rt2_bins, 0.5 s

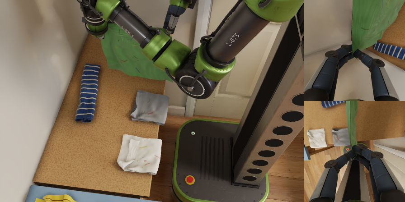R 293 -66 1052, 26 5 -97, -1 -100 -5, 0, tips 0 -5 146, 12 3 147, -12 3 147. L 508 -64 1056, 13 -70 -70, 1 71 -70, 0, tips 0 4 145, 12 -4 147, -12 -5 147. Base. Camera 229 659 1697, 10 -56 -82, -99 -14 -3

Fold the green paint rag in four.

0 128 128 128 128 128 128 255 128 128 128 128 128 128 128 128 128 128 128 128 128 128 128 255 128 128 128 128 128 128 128 128 128 128 128 128
